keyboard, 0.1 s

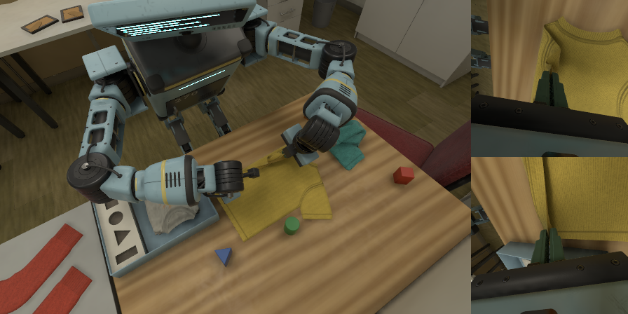R -91 667 343, -22 90 37, 46 43 -78, 4. L 129 636 439, -22 90 37, 47 43 -77, 3. Base. Camera 1456, -5 83 56, 100 6 0

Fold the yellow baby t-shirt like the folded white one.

R> d1 f1 s1 i1 L> d2 f4 s3 i1 x3
